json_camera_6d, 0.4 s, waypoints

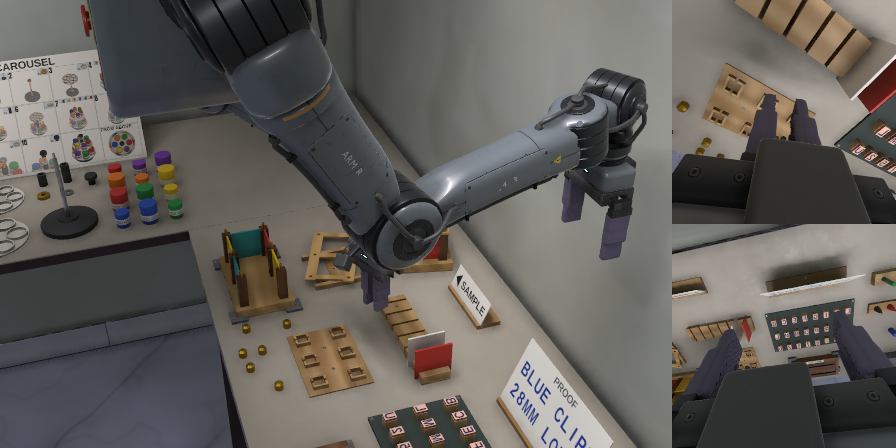R 370 10 1201, 3 84 54, 29 51 -81, 94. L 72 137 1497, 3 84 54, 63 40 -67, 18. Base. Camera 1035, -3 -84 -54
{"right": {"position": [0.370, 0.010, 1.201], "rotation": [0.957, -0.178, 0.229, 0.289, 0.509, -0.810], "gripper": 0.094}, "left": {"position": [0.072, 0.137, 1.497], "rotation": [0.777, -0.360, 0.516, 0.629, 0.402, -0.666], "gripper": 0.018}, "base": [0.000, 0.000, 0.000]}

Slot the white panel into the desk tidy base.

{"right": {"position": [0.370, 0.010, 1.201], "rotation": [0.957, -0.178, 0.229, 0.289, 0.510, -0.810], "gripper": 0.094}, "left": {"position": [0.159, 0.175, 1.465], "rotation": [0.954, -0.186, 0.237, 0.299, 0.507, -0.808], "gripper": 0.018}, "base": [0.000, 0.000, 0.000]}
